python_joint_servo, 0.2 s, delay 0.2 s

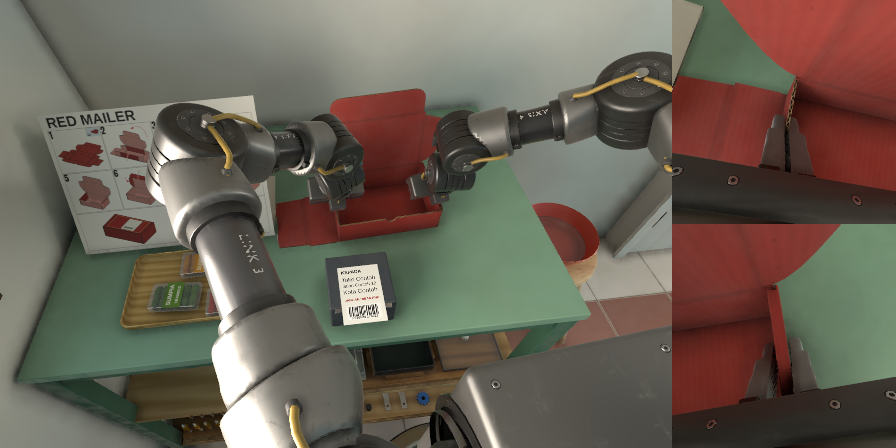R joints 93 -3 -117 77 -63 -26 -12, 651 -33 25, 56 -7 -82, 1 -100 9, 15. L joints 98 21 -122 91 -49 -22 -23, 663 186 40, 52 0 -85, -2 -100 -2, 2. Torso joints 681. Base. Camera 58 261 706, 62 -8 -78, -18 -98 -4
right.servo_j([1.615, -0.046, -2.049, 1.338, -1.091, -0.446, -0.202])
right.gripper.move(0.015)
left.servo_j([1.711, 0.366, -2.133, 1.590, -0.862, -0.392, -0.408])
left.gripper.move(0.002)
torso.move(0.681)
base.move(0.000, 0.000, 0.000)

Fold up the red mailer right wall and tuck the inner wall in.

right.servo_j([1.596, -0.063, -2.073, 1.338, -1.095, -0.526, -0.150])
right.gripper.move(0.007)
left.servo_j([1.710, 0.351, -2.137, 1.573, -0.875, -0.377, -0.417])
left.gripper.move(0.000)
torso.move(0.679)
